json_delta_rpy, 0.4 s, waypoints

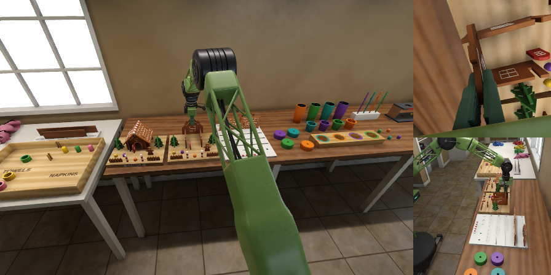R 1036 167 107, 0 0 -100, -100 0 0, 7. Base. Camera 27 185 757, 80 -9 -60, -11 -99 0

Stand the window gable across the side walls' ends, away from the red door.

{"arm": {"position": {"x": 0.0, "y": 0.0, "z": -20.4}, "grip": 0.00}, "base": {"forward": 0.0, "left": -0.5, "turn_left": 0.0}}
